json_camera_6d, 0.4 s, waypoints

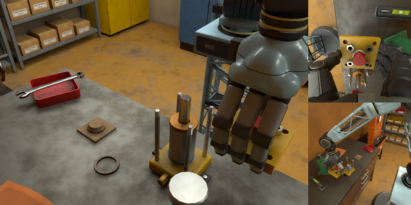R 169 50 478, 1 82 58, -62 46 -64, 97, tips 0 -62 176, 30 59 178, 0 58 178, -30 58 178. Base. Camera 1398, 0 -81 -58
{"arm": {"position": [0.169, 0.050, 0.478], "rotation": [0.784, 0.351, -0.511, -0.620, 0.457, -0.637], "gripper": 0.097, "thumb": [0.000, -0.062, 0.176], "index": [0.030, 0.059, 0.178], "middle": [0.000, 0.058, 0.178], "ring": [-0.030, 0.058, 0.178]}, "base": [0.000, 0.000, 0.000]}

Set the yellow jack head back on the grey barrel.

{"arm": {"position": [0.050, -0.052, 0.518], "rotation": [0.784, 0.352, -0.511, -0.620, 0.461, -0.635], "gripper": 0.083, "thumb": [0.000, -0.022, 0.171], "index": [0.030, 0.036, 0.177], "middle": [0.000, 0.035, 0.177], "ring": [-0.030, 0.037, 0.177]}, "base": [0.000, 0.000, 0.000]}
